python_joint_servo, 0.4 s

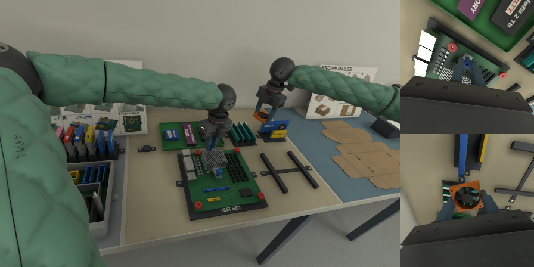R joints 91 48 -89 99 -90 91 -59, 812 -251 934, 0 0 -100, -94 -35 0, 59. L joints 100 30 -107 109 94 -76 -85, 705 13 877, 0 0 -100, 30 -95 0, 17. Torso joints 586. Base. Camera 208 247 1380, 72 -27 -64, -23 -96 14
right.servo_j([1.581, 0.832, -1.557, 1.733, -1.568, 1.588, -1.028])
right.gripper.move(0.059)
left.servo_j([1.745, 0.517, -1.863, 1.900, 1.643, -1.330, -1.480])
left.gripper.move(0.017)
torso.move(0.586)
base.move(0.000, 0.000, 0.000)

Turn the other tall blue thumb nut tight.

right.gripper.move(0.053)
left.servo_j([1.741, 0.517, -1.860, 1.897, 1.641, -1.333, -1.546])
left.gripper.move(0.010)
